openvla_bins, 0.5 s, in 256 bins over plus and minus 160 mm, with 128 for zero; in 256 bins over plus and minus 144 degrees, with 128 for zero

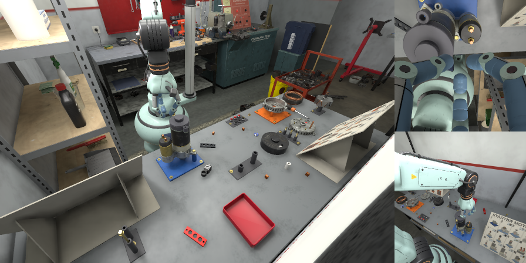R -115 -72 643, 1 77 63, -100 2 -1, 19, tips 0 -18 146, 15 9 147, -15 9 146. Base. Camera 658, -1 -76 -65

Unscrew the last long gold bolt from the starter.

140 109 173 129 145 142 34 128 128 128 128 128 128 128 128 128 128 128 128
